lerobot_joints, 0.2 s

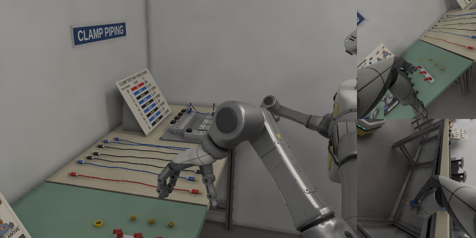R joints 8 51 16 70 -95 73 59, 583 -582 779, 57 -23 -79, 19 97 -14, 0, tips 17 41 134, 17 63 135, 7 47 74, -11 44 65. L joints -12 70 48 135 81 -96 27, 403 528 1052, 0 0 -100, -100 0 0, 104, tips 9 10 133, 25 -112 135, 7 -113 135, -11 -113 131. Torso joints 649. Base. Camera 120 1146 1469, 43 -85 -32, -89 -45 -1
{"right_j1.pos": 7.6, "right_j2.pos": 51.5, "right_j3.pos": 15.6, "right_j4.pos": 70.3, "right_j5.pos": -95.4, "right_j6.pos": 72.6, "right_j7.pos": 59.2, "right_grip.pos": 0, "right_thumb_x.pos": 17.0, "right_thumb_y.pos": 40.8, "right_thumb_z.pos": 133.6, "right_index_x.pos": 17.1, "right_index_y.pos": 63.1, "right_index_z.pos": 134.8, "right_middle_x.pos": 7.0, "right_middle_y.pos": 47.3, "right_middle_z.pos": 74.1, "right_ring_x.pos": -10.9, "right_ring_y.pos": 43.6, "right_ring_z.pos": 65.4, "left_j1.pos": -11.8, "left_j2.pos": 70.0, "left_j3.pos": 47.6, "left_j4.pos": 134.8, "left_j5.pos": 81.1, "left_j6.pos": -96.5, "left_j7.pos": 26.9, "left_grip.pos": 100, "left_thumb_x.pos": 8.8, "left_thumb_y.pos": 9.9, "left_thumb_z.pos": 133.1, "left_index_x.pos": 24.9, "left_index_y.pos": -112.4, "left_index_z.pos": 134.9, "left_middle_x.pos": 6.5, "left_middle_y.pos": -112.6, "left_middle_z.pos": 135.3, "left_ring_x.pos": -11.3, "left_ring_y.pos": -113.2, "left_ring_z.pos": 131.3, "t1.pos": 649.1, "forward.pos": 0.0, "left.pos": 0.0, "turn_left.pos": 0.0}

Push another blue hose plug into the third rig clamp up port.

{"right_j1.pos": 5.4, "right_j2.pos": 52.6, "right_j3.pos": 18.9, "right_j4.pos": 74.3, "right_j5.pos": -92.1, "right_j6.pos": 72.9, "right_j7.pos": 61.0, "right_grip.pos": 0, "right_thumb_x.pos": 20.7, "right_thumb_y.pos": 74.9, "right_thumb_z.pos": 116.2, "right_index_x.pos": 24.1, "right_index_y.pos": 29.1, "right_index_z.pos": 116.8, "right_middle_x.pos": 7.0, "right_middle_y.pos": 47.3, "right_middle_z.pos": 71.1, "right_ring_x.pos": -10.9, "right_ring_y.pos": 44.7, "right_ring_z.pos": 62.4, "left_j1.pos": -11.8, "left_j2.pos": 70.0, "left_j3.pos": 47.7, "left_j4.pos": 134.8, "left_j5.pos": 81.1, "left_j6.pos": -96.5, "left_j7.pos": 26.9, "left_grip.pos": 100, "left_thumb_x.pos": 8.8, "left_thumb_y.pos": 9.9, "left_thumb_z.pos": 133.1, "left_index_x.pos": 24.9, "left_index_y.pos": -112.5, "left_index_z.pos": 134.9, "left_middle_x.pos": 6.5, "left_middle_y.pos": -112.6, "left_middle_z.pos": 135.3, "left_ring_x.pos": -11.3, "left_ring_y.pos": -113.2, "left_ring_z.pos": 131.3, "t1.pos": 649.2, "forward.pos": -0.1, "left.pos": 0.0, "turn_left.pos": 0.0}
